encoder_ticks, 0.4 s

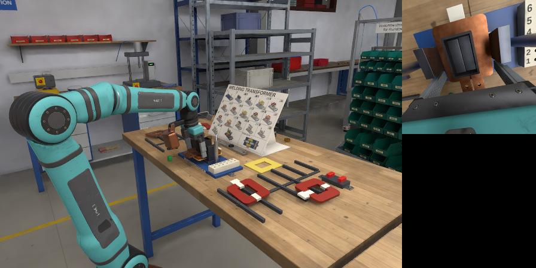R joints -4 -20 121 -4 70 -158, 486 13 54, 16 -5 -99, -30 -96 0, 110. Base. Camera -354 -732 495, 72 62 -31, 64 -77 -3
2006,1824,3421,2004,2845,249,110,0,0,2048

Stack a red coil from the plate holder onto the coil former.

2005,1822,3397,2005,2872,248,110,0,0,2048
